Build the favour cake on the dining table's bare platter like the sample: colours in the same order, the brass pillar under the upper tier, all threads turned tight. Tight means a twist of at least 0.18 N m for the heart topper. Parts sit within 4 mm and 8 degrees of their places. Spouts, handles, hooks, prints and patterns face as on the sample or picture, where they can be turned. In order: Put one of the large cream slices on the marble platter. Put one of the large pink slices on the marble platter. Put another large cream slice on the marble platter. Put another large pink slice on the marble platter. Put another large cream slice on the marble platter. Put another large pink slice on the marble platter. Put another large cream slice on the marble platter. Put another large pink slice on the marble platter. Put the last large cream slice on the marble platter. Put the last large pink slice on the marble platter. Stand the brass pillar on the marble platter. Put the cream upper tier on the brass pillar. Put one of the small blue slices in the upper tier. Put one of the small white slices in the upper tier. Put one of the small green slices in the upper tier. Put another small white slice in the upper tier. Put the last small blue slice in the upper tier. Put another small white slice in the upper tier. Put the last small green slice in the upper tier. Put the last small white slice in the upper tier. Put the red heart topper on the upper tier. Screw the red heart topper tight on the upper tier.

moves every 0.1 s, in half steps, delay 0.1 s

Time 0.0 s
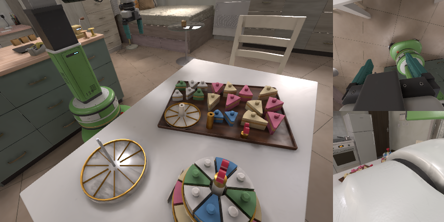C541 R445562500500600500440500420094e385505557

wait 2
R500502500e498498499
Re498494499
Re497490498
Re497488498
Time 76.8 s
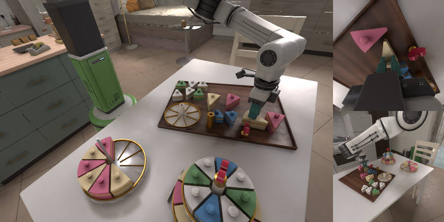C541 R570607358500600500432500427016e537524430

R499488502
R499472502
R500446500e513472509
R494428498500502500500e517460514
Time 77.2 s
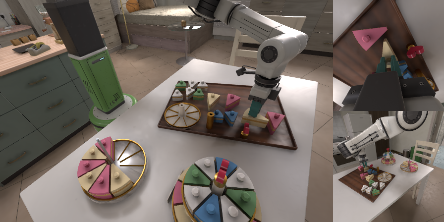C541 R570603358500600499432500426016e538523431

R467420495502508501500
R436428489502512501500
R408450483500518500500
R395472481500522500500
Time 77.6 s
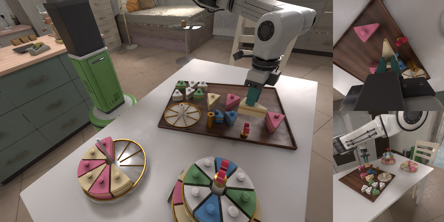C541 R561587356500600500428500431016e540515435

R388490481500522500500e501500496
R386498480502522501500e500502486
R386500480501522503500e498508477
R385500479501522503500e498512470
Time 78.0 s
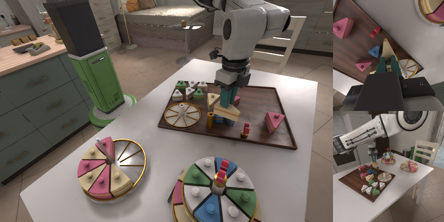C541 R537585352501600500417500444016e540515434

R386502480500522500500e498512463
R387502478500524500500
R386500480500524500500
R386500480500522500500
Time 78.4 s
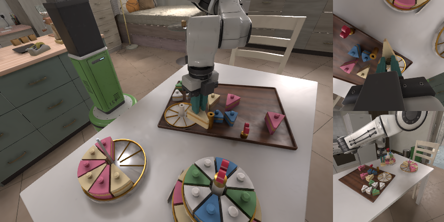C541 R513586348500600500409500459016e540517427

R386500480499522502500
R389502479501522503500e486512426
R387502478502522501500e481512416
R386500480500524500500
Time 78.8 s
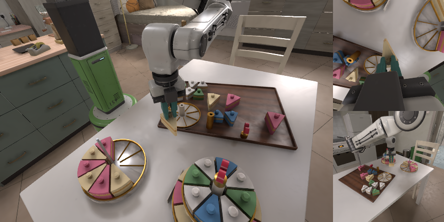C541 R489586343500600500403500474016e537521413

R386500480500524500500
R388500481500522500500
R386504480499522502500
R391506481499522502500e446514412
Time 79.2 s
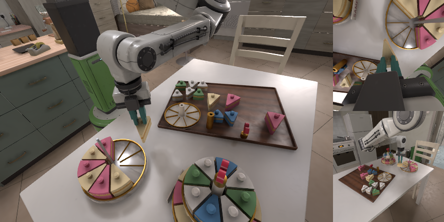C541 R465586339500600500400500491016e530525394

R401510483500520500500
R417514484500516500500
R444518490499510502500
R470518495499506502500
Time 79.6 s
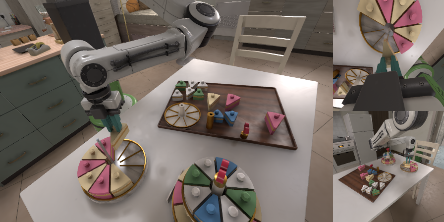C541 R445589336500600500400500504016e518528377

hold
R497502501
hold
hold
R500512500
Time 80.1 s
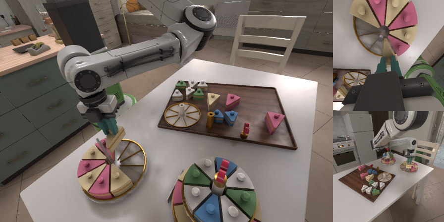C541 R443591335499600500400499506016e516530375

R500526500
R500538500
R501542498
R500538500
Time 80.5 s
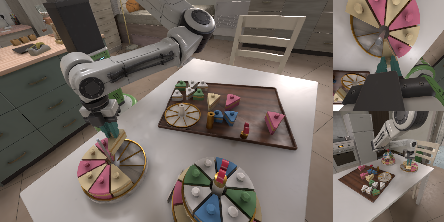C541 R443596335499600500400499506016e515532376

R500528500
R500518500
R500510500498500499510
Re499494494
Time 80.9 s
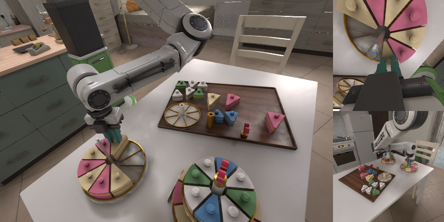C541 R443602335500600500400500506016e514535378

hold
hold
hold
hold
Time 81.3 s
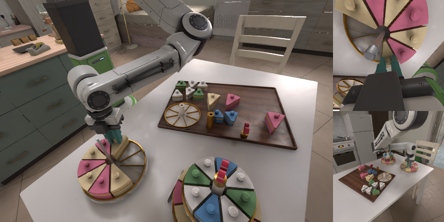C541 R443603335500600499400500506023e514534377

hold
hold
R500488500
R502474501
R508454503
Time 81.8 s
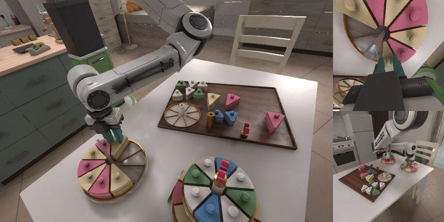C541 R443602335500600499400500506026e514534377

R519440508503502499500
R546442521503508499500
R575454535500512500508e563458553
R595474546500514500500e573458579
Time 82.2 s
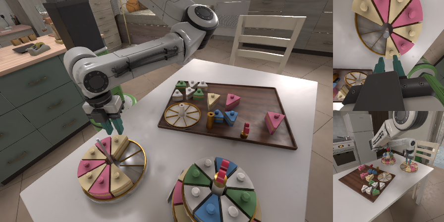C541 R448591337500600500400500509026e519529379

R599492546500516500500e568462590
R599502546500516500500e559466596
R600506544500516500500e550462598
R600506544500516500500
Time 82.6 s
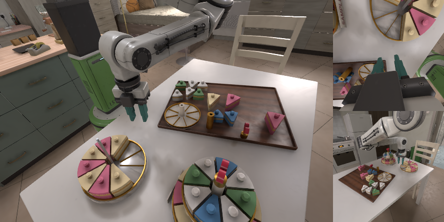C541 R471588348500600499402500521034e536519403

R602506546501516498500
R601506547501516498500
R599508546500516500500
R600508544500516500500
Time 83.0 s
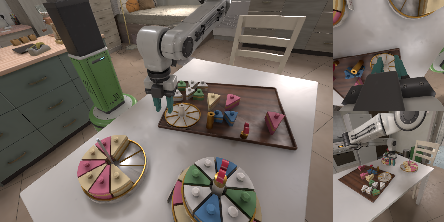C541 R490589356500600500405500531034e541512419

R600506544502516501500e510456583
R602506546500516500500
R601506547501516498500
R599506546501516498500
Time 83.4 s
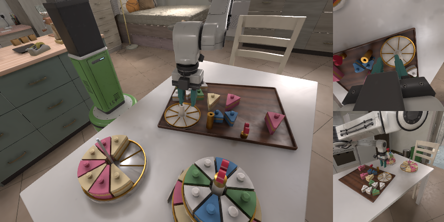C541 R511591366500600500409500542034e543504437

R600506544500516500500
R600506544500516500500e492476552
R600506544500516500500e492478545
R600508544500516500500e491488539
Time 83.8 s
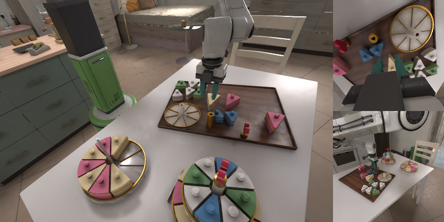C541 R535593377500600500416500554034e541498452

R597512545498516499500e490498534
R585514539498514499500
R569516533501512498500
R548518522501508498500
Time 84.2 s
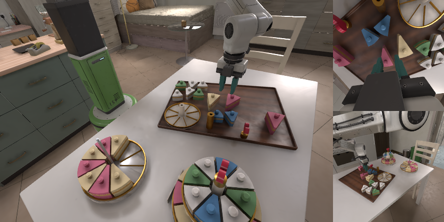C541 R555595386500600500422500562034e539499458

R527516510500504500500
R509510504
hold
hold
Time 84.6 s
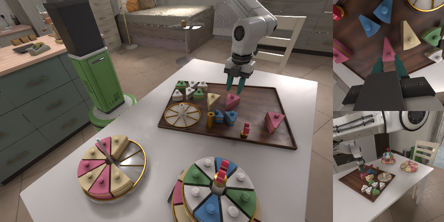C541 R560598388499600500424500565034e539501458

hold
R500514500
R500528500
R498536499
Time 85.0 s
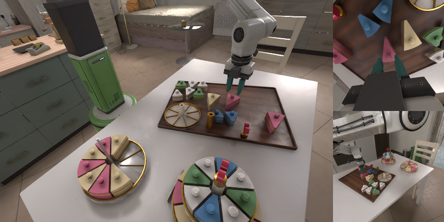C541 R560601388500600500424500565034e539503457

R500534500500500500479e499516490
R500524500
R500512500
hold
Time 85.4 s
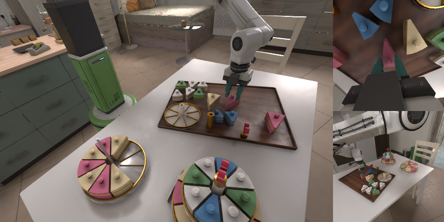C541 R560607388500600500424500565034e539505455

hold
hold
hold
R500500500500500500495
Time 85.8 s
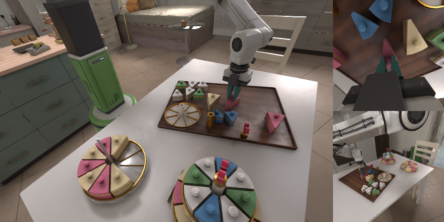C541 R560607388500600500424500565016e539506455

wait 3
R500490500
R500476500
R498454499
R491436496
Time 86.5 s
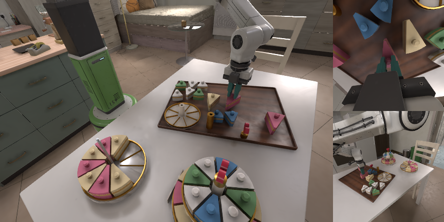C541 R560602388500600500424500565016e539503457

R466430482e502468511
R442438469e501484506
R422456458e504498491
R411474453e509498475
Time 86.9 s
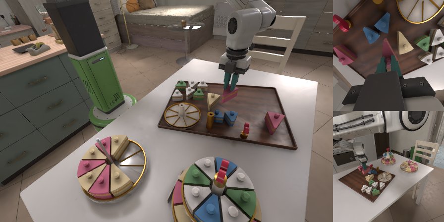C541 R549589382500600500424500564016e539498458

R406488450e513502458
R406494450e513508451
R406498450e511518443
R404500449e512518438
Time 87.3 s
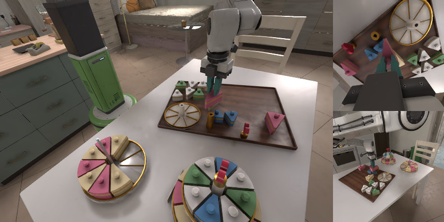C541 R529588372500600500424500564016e542500448

R404500449
R406498450
R406498450
R406498450500498500500
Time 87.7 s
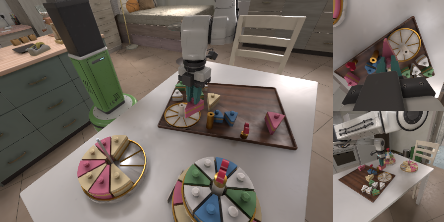C541 R512588362500600500424500564016e543503437

R404498449
R404498449e488524401
R406500450
R406498450
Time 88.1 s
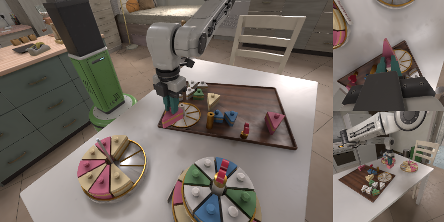C541 R489587350500600500423500564016e541511412

R406498450
R406498450
R406500450e455520401
R408504451
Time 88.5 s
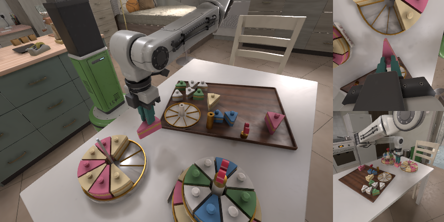C541 R469587339500600500423500564016e532517391

R420508457
R434512466
R455512477
R476512489
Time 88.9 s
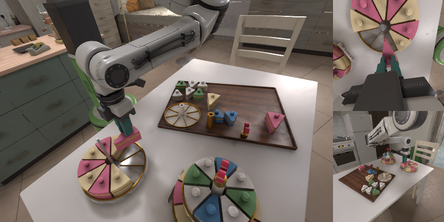C541 R455589332500600500423500564016e525520379

R492508494
hold
R500500500
hold
R500502500
R500512500
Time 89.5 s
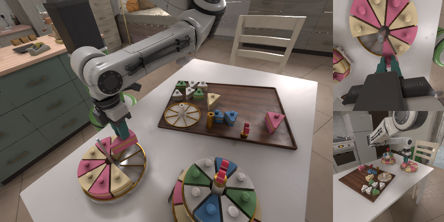C541 R453591331500600500423500564016e522522376

R500524500
R500536500
R500542500
R500538500
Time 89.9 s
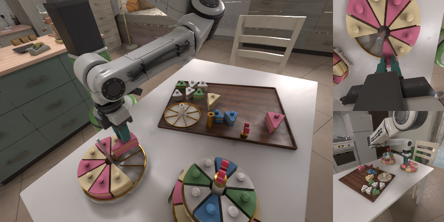C541 R453596331500600500423500564016e521524377

R500528500e496506499
R500518500
R500508500500500500510
hold
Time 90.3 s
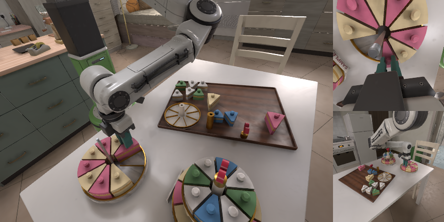C541 R454602331500600500423500564016e520527378

R500500500
R500500500
hold
hold
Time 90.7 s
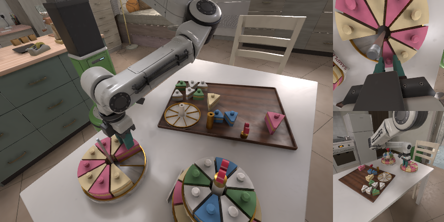C541 R453603331500600500423500564026e520527378

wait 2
R500488500
R502476501
R512456508500498500500
R524444518
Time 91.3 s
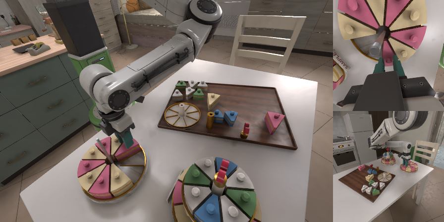C541 R454600331500600500423500564026e520526378

R551448536500496500500
R573466553500494500508
R586482562500492500500e558470591
R587494564501492498500
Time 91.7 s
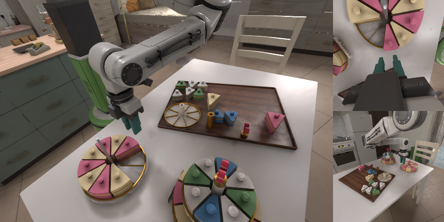C541 R466590340500600499421500561026e533519393

R590502564501492498500
R590506564500494500500
R590506564500494500500
R588506563500492500500e522466605
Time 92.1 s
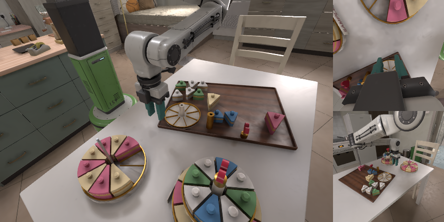C541 R485591353500600499418500557034e541514416

R588506563502492501500
R590506564503492499500
R590506564501492498500
R590504564500494500500
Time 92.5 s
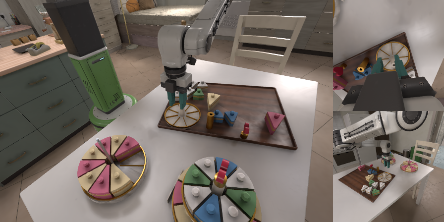C541 R504592367500600500414500552034e542507438

R590506564500494500500
R590506564500492500500e487468582
R588508563500492500500
R586510562500492500500
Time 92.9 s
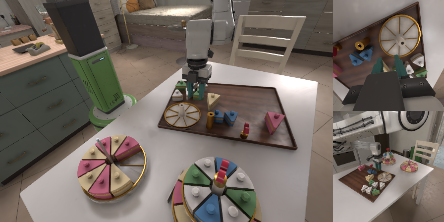C541 R521593379500600500412500548034e540502452

R576512555500494500500
R563516546500496500500
R542518530501496498500
R523516515
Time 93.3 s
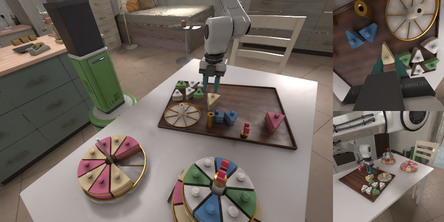C541 R537596391499600500410499544034e536500464

R508510506
hold
hold
hold
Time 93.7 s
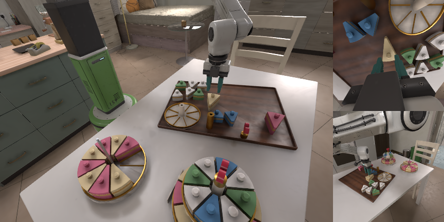C541 R540598393500600500410500543034e536501466

R498512499
R498526499e500514493
R498536499e500518493
R500534500500500500479e499520490
